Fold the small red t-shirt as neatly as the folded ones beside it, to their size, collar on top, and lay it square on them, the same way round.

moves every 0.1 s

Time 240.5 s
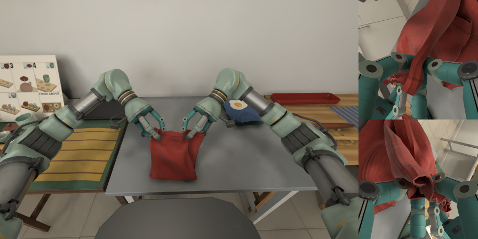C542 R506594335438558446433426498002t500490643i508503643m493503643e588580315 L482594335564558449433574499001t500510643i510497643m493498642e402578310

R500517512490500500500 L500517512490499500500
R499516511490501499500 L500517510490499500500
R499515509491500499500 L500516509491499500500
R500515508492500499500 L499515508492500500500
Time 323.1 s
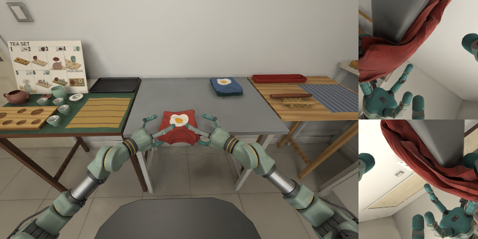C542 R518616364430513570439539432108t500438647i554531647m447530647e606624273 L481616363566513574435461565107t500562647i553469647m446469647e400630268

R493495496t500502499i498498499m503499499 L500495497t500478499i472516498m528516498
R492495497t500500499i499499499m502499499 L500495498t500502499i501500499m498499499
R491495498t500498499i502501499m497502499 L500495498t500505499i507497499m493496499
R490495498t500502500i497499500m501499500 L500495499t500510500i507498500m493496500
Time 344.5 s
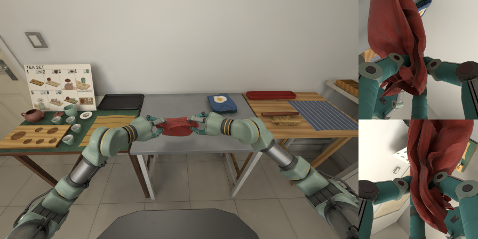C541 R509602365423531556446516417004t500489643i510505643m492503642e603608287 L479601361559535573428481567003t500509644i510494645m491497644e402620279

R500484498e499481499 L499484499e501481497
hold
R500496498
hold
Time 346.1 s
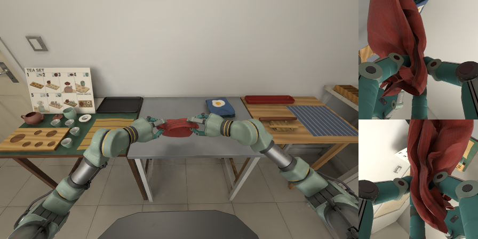C542 R512608365423531556447516417004t500489643i510505643m492503642e605612285 L482607361559535573428481567003t500509644i510494645m491497644e404624277

B524458509
B527452510
B530446512
B533442512
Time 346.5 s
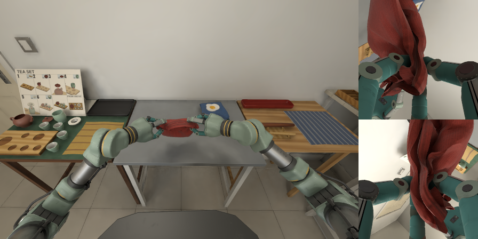C542 R513604366423531555447516417004t500489643i510505643m492503642e606608286 L484603362558535573428481566003t500509644i510494645m491497644e405620277

B535438513
Rm526487479 B537436513
L501498499 B538434514
B538434514
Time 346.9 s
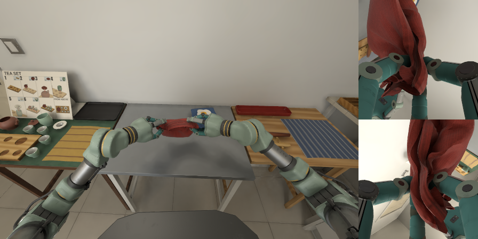C542 R514605368423531555447516417004t500489643i510505643m492503642e605609287 L484604364558535573428481567003t500509644i510494645m491497644e404621278

Ri472485478 B537435514
B536437513
B534440513
B532444512
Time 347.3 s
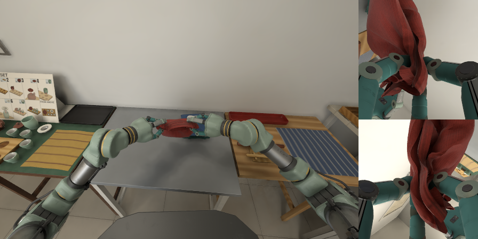C541 R514602367423531556446516418004t500489643i510505643m492503642e605605285 L485601363559535573429481567003t500509644i510494645m491497644e403618279

B529449511
B526455509
B521462508
B517469507
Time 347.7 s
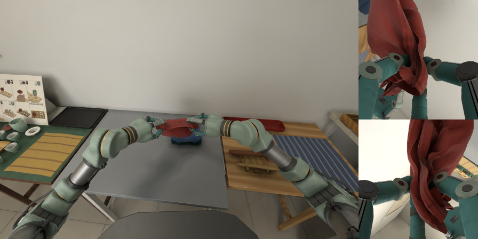C542 R511605366423531556446515417004t500490643i510505643m492503642e603608286 L481604362558535573428481567003t500509644i510494645m491497644e401621277

B513477505
B509485503
hold
hold
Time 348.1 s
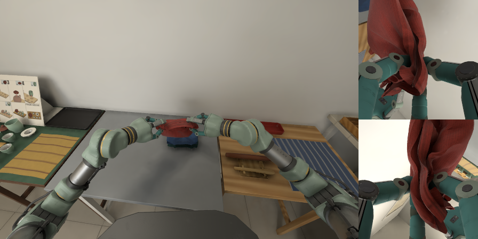C542 R512605359423531556446515417004t500490643i510505643m492503642e605609279 L482604355559535573429481567003t500509644i510494645m491497644e403621271

hold
hold
hold
hold
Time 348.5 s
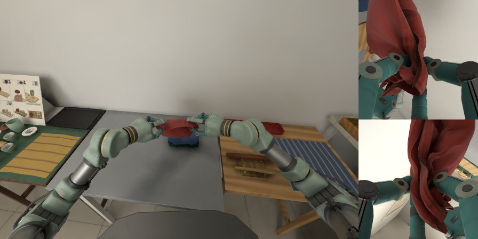C543 R513609362423531556446516417004t500490643i510505643m492503642e606613283 L483608359559535573428481567003t500509644i510494645m491497644e405625275

hold
hold
hold
hold
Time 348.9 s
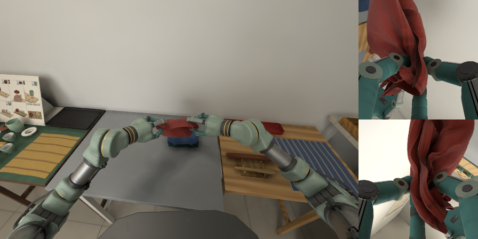C542 R512605359423531556446516417004t500490643i510505643m492503642e606609280 L483604356559535573429481567003t500509644i510494645m491497644e405621272

L500499499
R500499499 L500499499
hold
hold
hold
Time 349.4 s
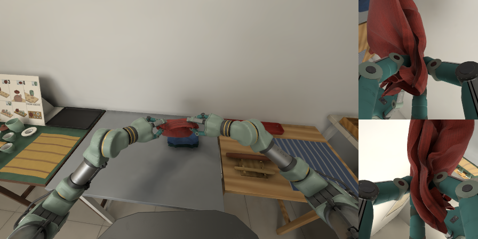C542 R513605359423531556446516417004t500490643i510505643m492503642e606609280 L483604356559535573429481567003t500509644i510494645m491497644e405621272

R502498506499500500500 L501498507499500500500
R503499514 L503499515498500500500
R505499522498501500500 L504499522
R506500525497501500500 L505500525497501500500
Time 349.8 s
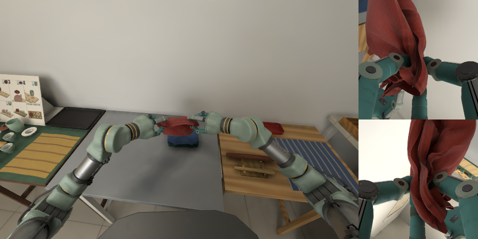C542 R514605364424532556445515417004t500490643i510505643m492503642e605608282 L484604361559536572429482568003t500509644i510494645m491497644e407620275

R506500524497501500500 L505499525497501500500
R506500523497500500500 L505500524497501500500
R505500522497500500500 L504500523497500500500
R505501522497501500500 L504500523497500500500
